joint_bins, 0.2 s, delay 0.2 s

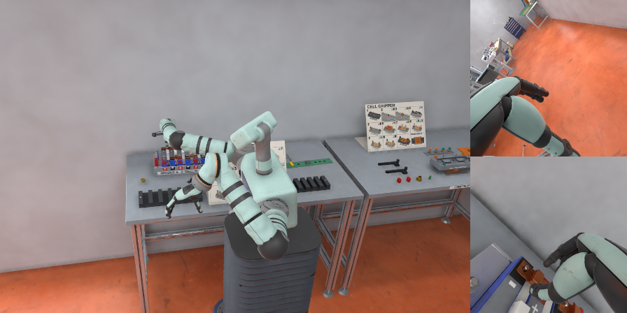R joints 100 37 122 76 -96 -44 18, 390 -726 124, -1 -3 -100, -6 -100 3, 18, tips 13 18 104, 13 61 106, 5 37 62. L joints 116 94 -54 109 145 -125 89, 400 299 456, 0 0 -100, -100 0 0, 81, tips 13 10 103, 18 -89 104, 3 -90 105. Torso joints 241. Base. Camera 496 1310 1287, -21 -83 -52, -97 22 4

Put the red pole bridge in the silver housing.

153 143 123 145 138 134 94 56 128 128 128 128 128 128 128 128 128 128 128 128 128 128 128 128 255 128 128 128 128 128 128 128 128 128 128 128 128 128
